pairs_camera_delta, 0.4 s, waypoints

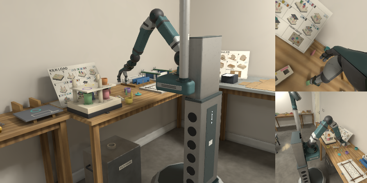R -122 -80 1939, -8 97 22, -67 -22 71, 71, tips 15 4 125, 22 90 126, 4 90 125. Base. Camera 1326, -3 -97 -25

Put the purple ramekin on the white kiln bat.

position x=+33 y=+13 z=+97 rotation rx=+1.7 ry=+2.6 rz=-5.4 grip=+1 thumb thumb_x=+0 thumb_y=+0 thumb_z=+0 index index_x=+0 index_y=+0 index_z=+0 middle middle_x=+0 middle_y=+0 middle_z=+0 | base forward=+0 left=+0 turn_left=+0.0
